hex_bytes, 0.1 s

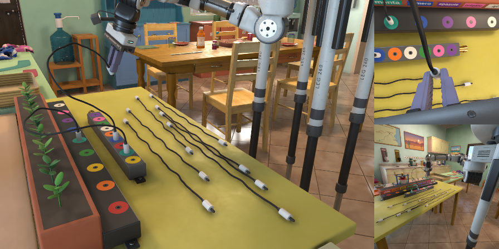R -234 207 970, -36 93 7, -59 -29 75, 14. Base. Camera 434, 0 38 92, 100 -1 0

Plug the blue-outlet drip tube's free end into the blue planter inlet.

88F7998AA8128CA903FEF800800800
